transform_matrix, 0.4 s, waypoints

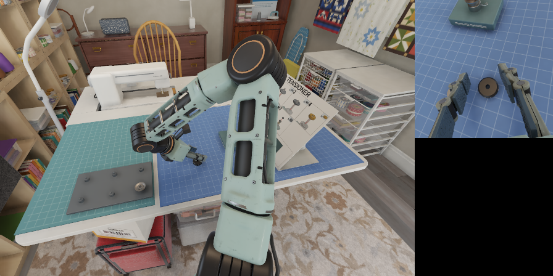R 442 -207 56, 8 -68 -72, -99 -12 0, 52. Base. Camera -13 85 616, 60 -45 -66, -60 -80 0
matrix: 0.085 -0.993 0.079 0.442 -0.720 -0.116 -0.685 -0.207 0.689 0.001 -0.725 0.056; gripper: 0.052
base: 0.000 0.000 0.000

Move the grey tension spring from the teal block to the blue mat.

matrix: 0.084 -0.994 0.075 0.450 -0.714 -0.113 -0.691 -0.349 0.696 0.004 -0.718 0.137
